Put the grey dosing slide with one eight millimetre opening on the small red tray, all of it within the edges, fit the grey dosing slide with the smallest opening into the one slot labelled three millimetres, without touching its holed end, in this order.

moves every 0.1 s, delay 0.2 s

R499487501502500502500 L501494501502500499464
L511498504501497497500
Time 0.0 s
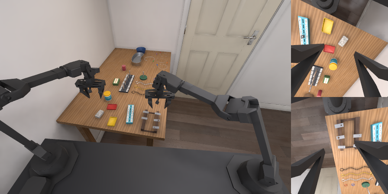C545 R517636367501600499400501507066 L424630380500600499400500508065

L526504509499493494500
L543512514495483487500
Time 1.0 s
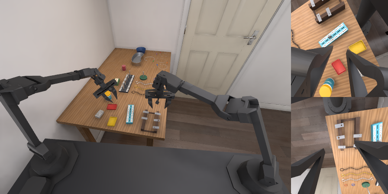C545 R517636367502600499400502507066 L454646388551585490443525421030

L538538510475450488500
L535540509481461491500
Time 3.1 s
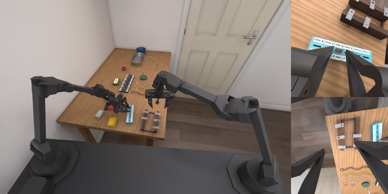C545 R517636367502600499400502507066 L469672391564577502499503400027

L502497502501500500497
hold
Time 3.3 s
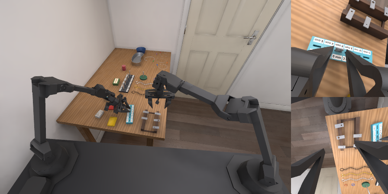C545 R517636367502600499400502507066 L469672391564577502499503400027

L502497502501500499497
hold
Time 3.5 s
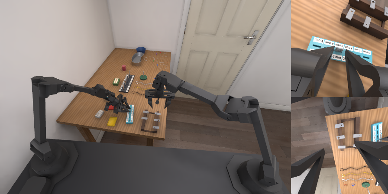C545 R517636367502600499400502507066 L469673391564577502499503400024

L502496502501500499497
L502496502
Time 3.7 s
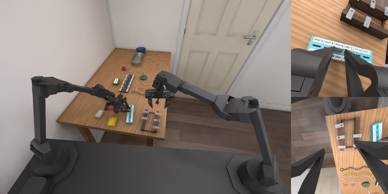C545 R517636367502600499400502507066 L469673391564577502499503400018

L502496502501500500497
hold
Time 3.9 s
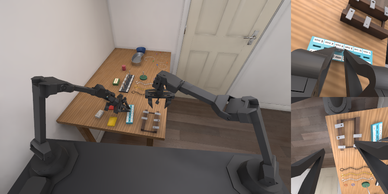C545 R517636367502600499400502507066 L469673391564577502499503400016

L502496502501500499497
hold
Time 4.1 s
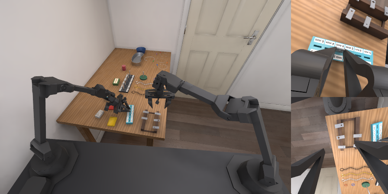C545 R517636367502600499400502507066 L469673391564577502499503400016

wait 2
L504481504503500498500
L505467506504501497500
L503458508504502498500
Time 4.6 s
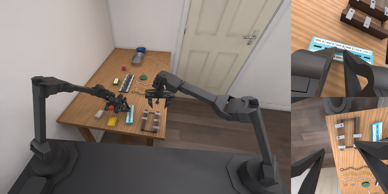C545 R517636367502600499400502507066 L469673391564577502499503400016

L499452511503505500500
L488462514498511510500
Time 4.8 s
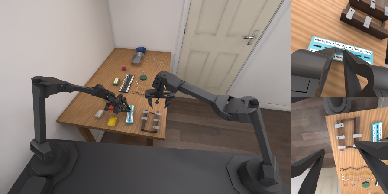C545 R517636367502600499400502507066 L469672391564577501499502400016

L475475517493516523500
L463484520492518537500
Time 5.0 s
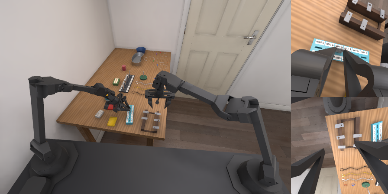C545 R517636367502600499400502507066 L468667392561579496495500400016

L454494522494516549500
L450498523500510555500
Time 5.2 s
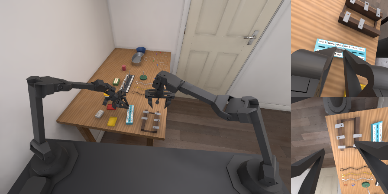C545 R517636367502600499400502507066 L464663394548587487486493401016

L451499523508504557500
L452502522516499556500
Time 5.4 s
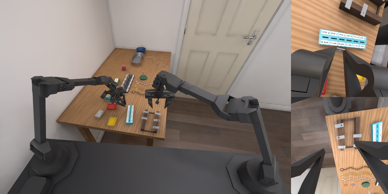C545 R517636367502600499400502507066 L458664396527594481482486403016

L453506520520496551500
L461511518519496537500
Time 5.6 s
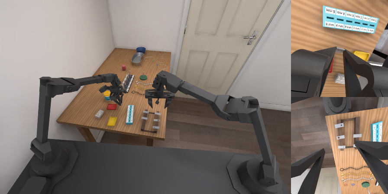C545 R517636367502600499400502507066 L450665399497599484486484402016

L470513516514498523500
L481511511
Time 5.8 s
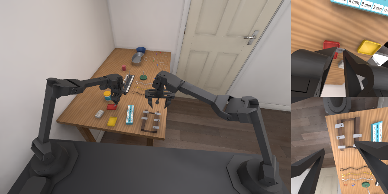C545 R517636367502600499400502507066 L441667402465594496493493400016

hold
L496501503502500502500
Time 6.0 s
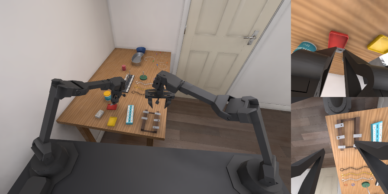C545 R517636367502600499400502507066 L437669404459591500494497400016

hold
L499498502
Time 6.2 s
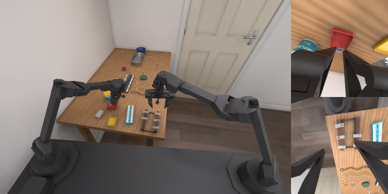C545 R517636367502600499400502507066 L436671405456590501494498400016

hold
hold
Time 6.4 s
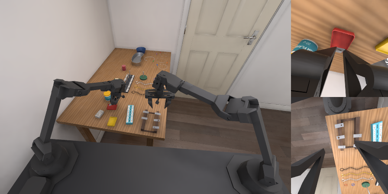C545 R517636367502600499400502507066 L436671405456590501494499400016

hold
hold
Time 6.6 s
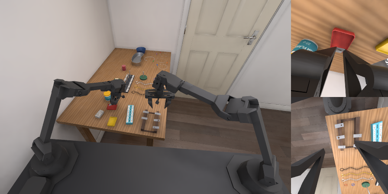C545 R517636367502600499400502507066 L436671405456590501494498400016

L498500502
L497503501
L497509501
L498513501
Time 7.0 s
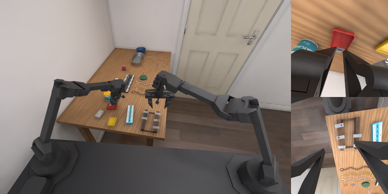C545 R517636367502600499400502507066 L436671405456590501494498400016

L499514502
L499513502
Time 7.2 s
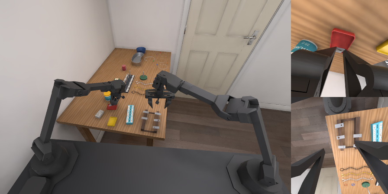C545 R517636367502600499400502507066 L436673405456590501494499400016

L498510502
L498506502
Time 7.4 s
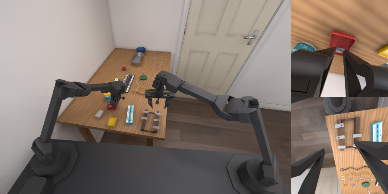C545 R517636367502600499400502507066 L436675405456590501494499400016

L498504501
L498502501500499500508
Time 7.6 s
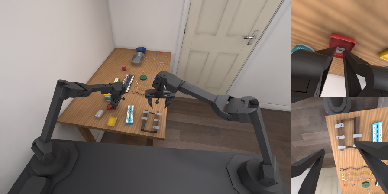C545 R517636367502600499400502507066 L436677405456590502494499400016

hold
hold
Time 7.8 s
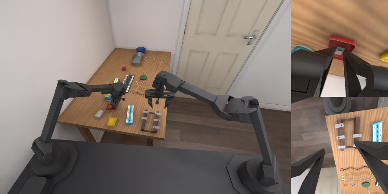C545 R517636367502600499400502507066 L436678405456590502494499400023

L499497502501500500500
hold
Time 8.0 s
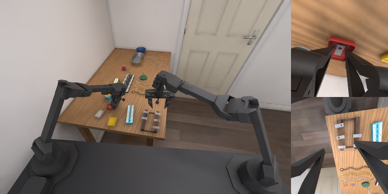C545 R517636367502600499400502507066 L435678405456590501494498400024

hold
R511485491502500503500 L502478505503500498500
R525482480503500504500 L506459507505500496500
R539479469 L516446503505501493500
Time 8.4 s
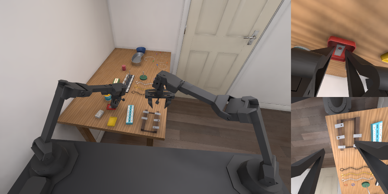C545 R517637367502600499400502507066 L435678405456590501494498400024

R546475463504500505500 L529436498506502490500
R545479464 L547440490506504486500
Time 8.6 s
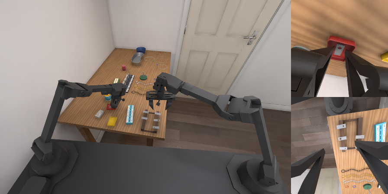C545 R521638364503600498400503507066 L435677404456590500494498400024

R538483469 L562448481506506482506
R526485479 L572456474505507480500
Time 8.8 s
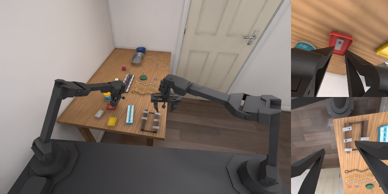C545 R528637358502600499400502507066 L439670403459591502493499400024

L577463471504508479500
L578475469502508480500
